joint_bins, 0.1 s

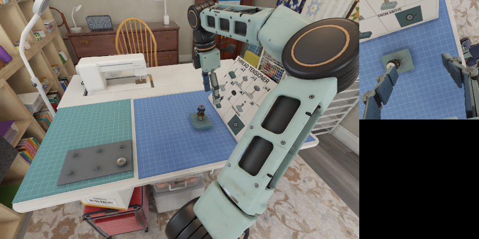R joints 91 42 84 88 -53 94 -73, 367 -363 249, -13 -18 -97, -91 42 4, 90. Torso joints 230. Base. Camera -13 84 614, 60 -45 -66, -60 -80 0

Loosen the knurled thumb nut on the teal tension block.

115 138 120 108 128 130 129 166 127 128 128 128
